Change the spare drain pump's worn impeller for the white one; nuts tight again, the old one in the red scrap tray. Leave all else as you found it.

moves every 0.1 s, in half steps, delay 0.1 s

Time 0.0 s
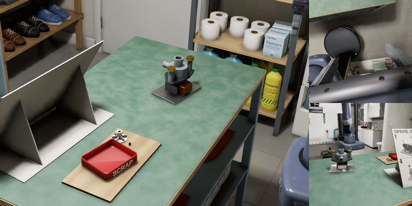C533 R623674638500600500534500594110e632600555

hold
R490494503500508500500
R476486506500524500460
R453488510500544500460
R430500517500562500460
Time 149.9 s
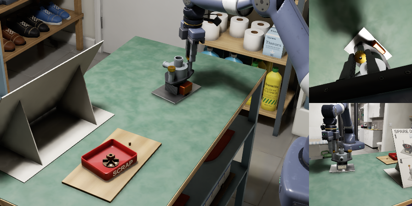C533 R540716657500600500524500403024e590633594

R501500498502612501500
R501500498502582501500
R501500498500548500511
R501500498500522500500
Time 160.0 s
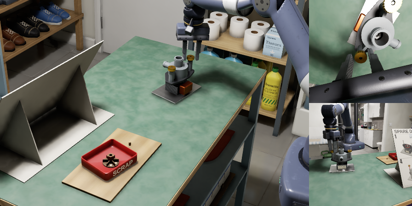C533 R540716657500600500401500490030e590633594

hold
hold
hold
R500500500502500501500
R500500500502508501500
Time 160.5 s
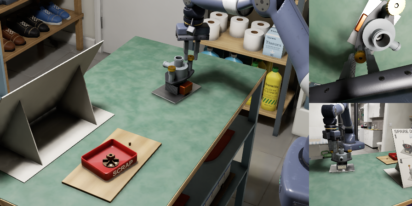C533 R540716657500600500401500487024e590633594

R500500500502550501500
R500500500500594500500
R503500499500612500500
R503500499500614500500
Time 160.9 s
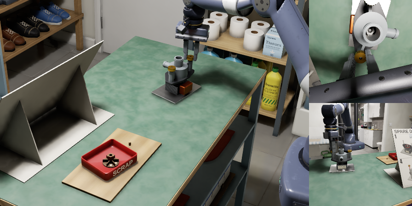C533 R540716657500600500406500534024e590633594

R503500499500618500500
R503500499500616500500
R503500499500616500500
R503500497500618500500
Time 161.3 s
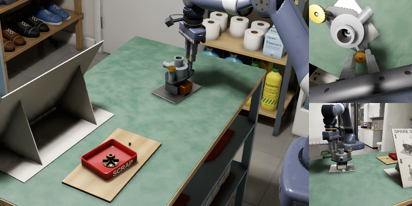C533 R540716657500600500467500594024e590633594

R503500497500618500500
R503500497500618500500
R504500495500616500500
R504500495500616500500
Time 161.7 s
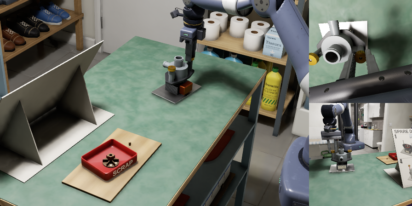C533 R540716657500600500554500584024e590633594

R504500495500616500500
R502500494500618500500
R502500494500618500500
R502500494500616500500
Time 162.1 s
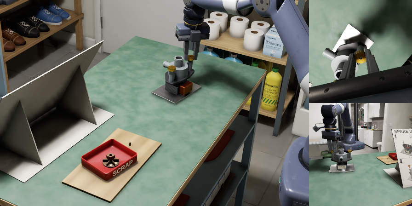C533 R540716658500600500599500511024e590633594

R500500494500616500500
R500500494500618500500
R500500494500618500500
R500500496500616500500
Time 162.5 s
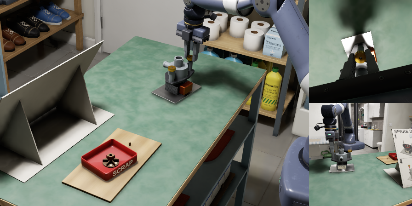C533 R540717657500600500571500430024e590633594

R500500496500618500500
R498500495500618500500
R497500497500616500500
R497500497500612500500
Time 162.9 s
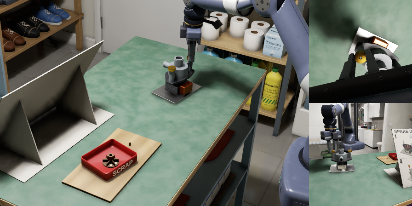C533 R540717657500600500490500400024e590633594

R497500497502582501500
R499500497502550501511
R499500497502524501500
hold
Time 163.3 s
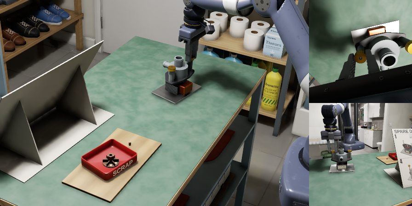C533 R540717657500600500440500420030e590633594

hold
R502498501500492500500
R500498500500454500500
R501498498500412500500
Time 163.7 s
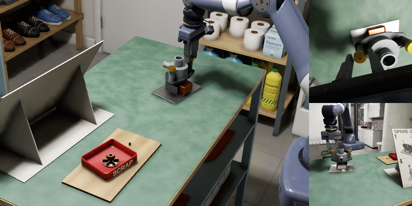C533 R540717657500600500445500416035e590633593

R501498498500392500500
R503498499500388500500
R503498499500390500500
R503498499500390500500
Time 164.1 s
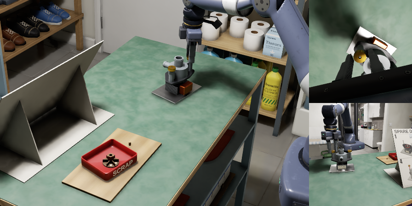C533 R540717657500600500523500403035e590633593

R503498499500392500500
R503498499498388499500
R501498498498390499500
R501500498500388500500
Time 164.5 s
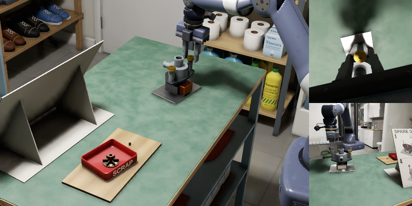C533 R540717657500600500587500451035e590633594

R501498498500390500500
R501498498500392500500
R501498498500392500500
R503498499500390500500
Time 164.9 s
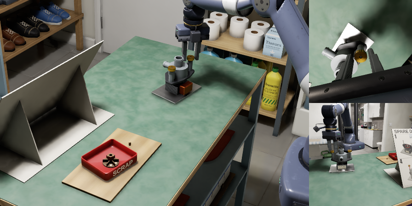C533 R540717657500600500595500532035e590633594

R502498501500388500500
R502498501500390500500
R501500498500390500500
R501500498500396500500
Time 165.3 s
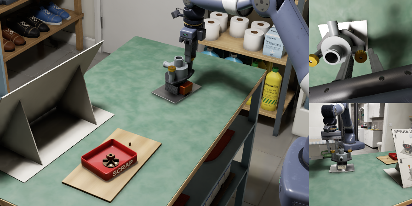C533 R540717657500600500538500592035e590633594

R501498498500422500500
R503498499500452500465
R503498499500476500500
hold
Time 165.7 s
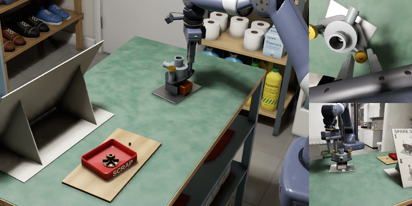C533 R540717657500600500488500599028e590633594

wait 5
R501500496
hold
hold
R501500496502546501500
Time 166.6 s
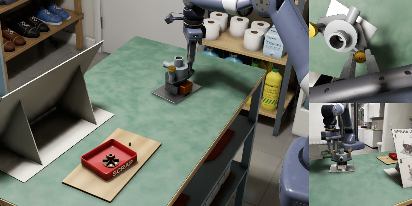C533 R540717657500600500486500599024e590633594

R501500496502594501500
R501502496500612500500
R502502494500612500500
R502502494500610500500
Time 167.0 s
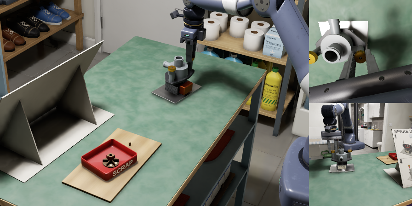C533 R540717657500600500549500587024e590633594

R502502494500612500500
R502502494500612500500
R500504494500614500500
R500504494499610502500
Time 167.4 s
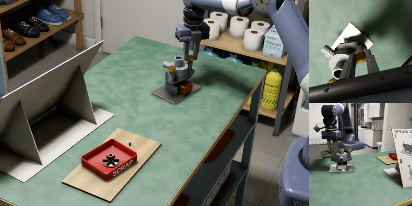C533 R540717657500600500598500521024e590633594

R500504494499610502500
R500504494499612502500
R500506494499614502500
R500506494500612500500
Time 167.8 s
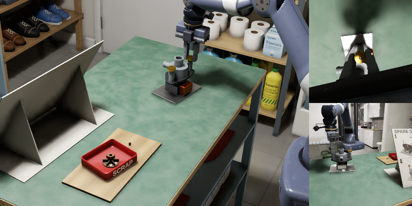C533 R540717657500600500581500441024e590633594

R500506494500610500500
R498506493499612502500
R498506493499612502500
R498508493499612502500
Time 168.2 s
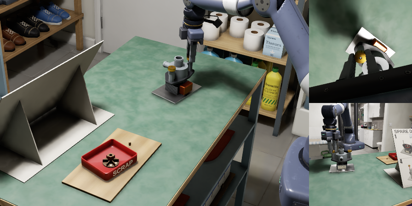C533 R540717657500600500511500401024e590633594

R500508494500608500500
R500508494498584499500
R500506494497554501500
R500506494497528501500
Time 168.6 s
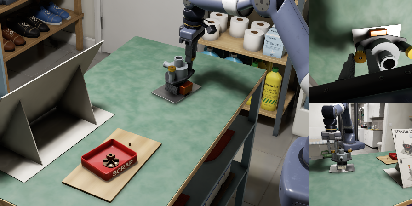C533 R540717657500600501448501415027e590633593

hold
R500504494500504500500
hold
hold
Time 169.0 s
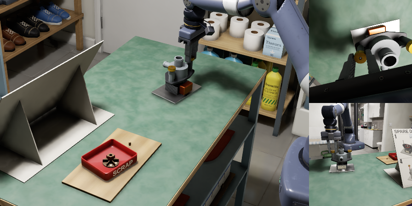C533 R540717657500600501441500419026e590633593

R500504494498502499510
R500504494498502499509
hold
R501500498500500500500
